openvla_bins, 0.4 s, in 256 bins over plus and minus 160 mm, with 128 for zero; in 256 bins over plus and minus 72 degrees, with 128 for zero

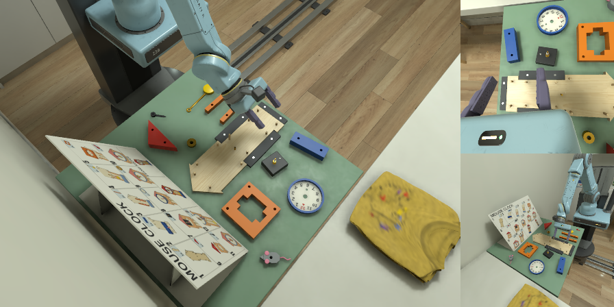R 77 -78 862, 63 70 34, -55 71 -44, 72. Base. Camera 1610, 1 -46 -89

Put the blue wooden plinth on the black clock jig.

193 145 148 133 129 126 255 128 128 128
